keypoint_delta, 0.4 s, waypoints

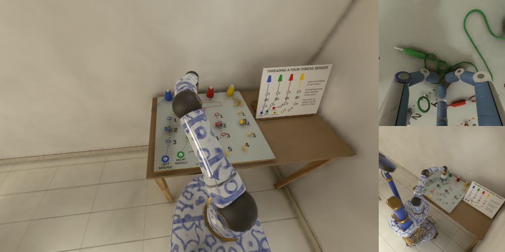R 11 650 636, 0 100 1, 93 0 37, 15, tips 0 -14 132, 13 8 132, -14 8 132. Base. Head -7 51. Camera 1429, 0 78 62, 100 0 0

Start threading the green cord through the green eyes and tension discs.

R500501500511501504489501496t500506500i494497500m506497500 B500500500
